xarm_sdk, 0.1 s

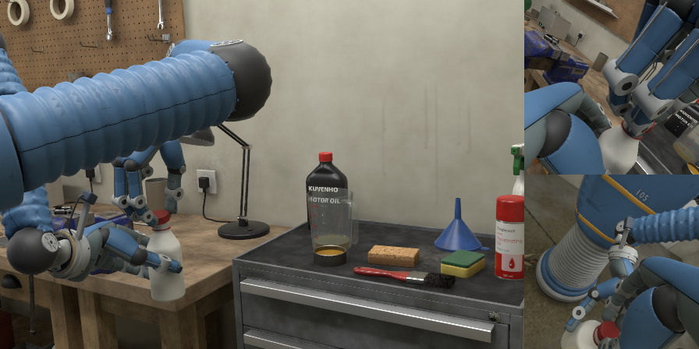R 652 -52 202, 23 9 -97, -93 30 -19, 28, tips 27 48 198, 42 102 200, 11 101 199, -19 69 90. L 657 -48 91, 75 -47 -47, -53 -85 0, 63, tips 27 -29 198, 36 -117 200, 8 -118 199, -22 -113 193. Camera -217 -908 490, 81 55 -19, 55 -83 -6
right.set_servo_cartesian([651.5, -51.9, 202.4, -168.8, 8.7, -106.4])
right.set_gripper_position(155)
right.move_thumb(26.6, 47.9, 197.7)
right.move_index(42.0, 102.3, 199.6)
right.move_middle(10.8, 101.3, 199.3)
right.move_ring(-18.7, 69.4, 89.8)
left.set_servo_cartesian([657.4, -48.1, 90.8, -179.6, -62.1, -32.3])
left.set_gripper_position(347)
left.move_thumb(27.3, -28.9, 198.0)
left.move_index(36.2, -116.9, 199.5)
left.move_middle(7.8, -118.1, 199.5)
left.move_ring(-21.5, -113.0, 193.4)

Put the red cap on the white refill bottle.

right.set_servo_cartesian([657.3, -49.8, 202.0, -170.1, 7.8, -106.6])
right.set_gripper_position(75)
right.move_thumb(30.2, 80.8, 186.9)
right.move_index(39.1, 85.0, 194.2)
right.move_middle(10.3, 85.6, 193.2)
right.move_ring(-18.7, 69.4, 89.7)
left.set_servo_cartesian([657.4, -47.8, 91.0, -179.6, -62.1, -32.2])
left.set_gripper_position(267)
left.move_thumb(28.2, -63.9, 190.3)
left.move_index(36.6, -98.4, 196.3)
left.move_middle(8.2, -108.2, 196.9)
left.move_ring(-21.2, -108.2, 192.8)
